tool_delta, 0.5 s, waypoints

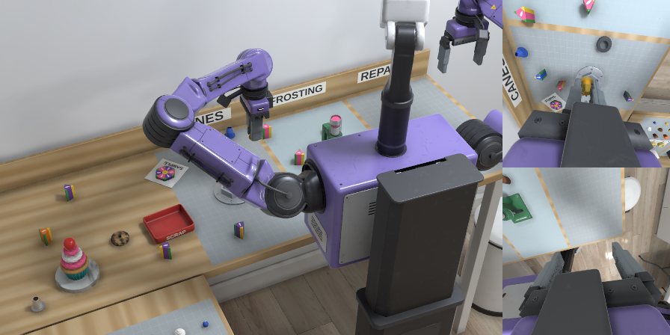R 518 1069 1644, 0 100 0, 94 0 33, 94. L -17 1213 1551, -1 100 -1, 32 0 -95, 20. Base. Camera 1377, -1 65 76, 100 2 0

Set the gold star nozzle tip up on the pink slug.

R500500500500500500500 L703493459500501500497 B500500500
